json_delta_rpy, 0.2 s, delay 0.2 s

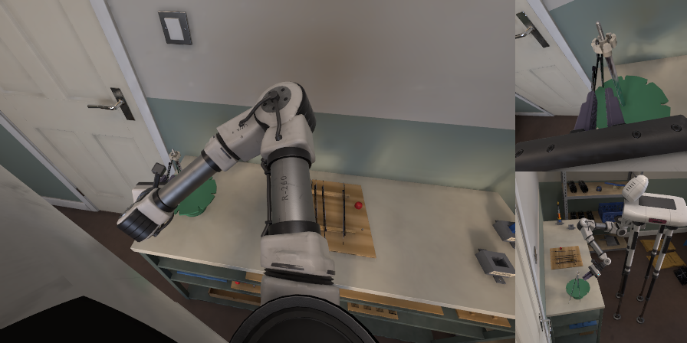R 470 488 218, 71 56 -43, 57 -81 -11, 14. Base. Head 30 47. Camera 239 40 708, 59 34 -73, 50 -87 0

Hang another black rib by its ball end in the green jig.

{"arm": {"position": {"x": 14.8, "y": -28.2, "z": -5.0}, "rotation": {"roll": -8.3, "pitch": -1.5, "yaw": 8.3}, "grip": 0.20}}
